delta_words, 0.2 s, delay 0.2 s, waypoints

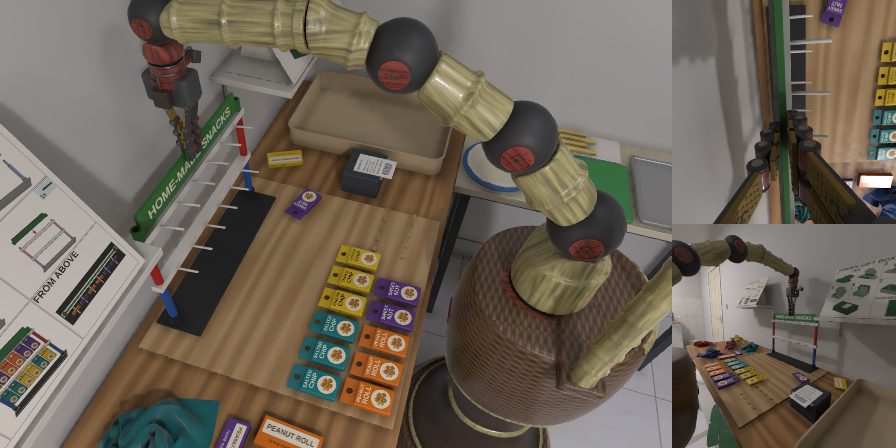R -290 675 784, 0 100 0, 96 0 -30, 7. Base. Camera 1832, 2 76 65, 100 -2 0

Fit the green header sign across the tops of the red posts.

R left 7 up 1 away 2 tipaway 0 close 7
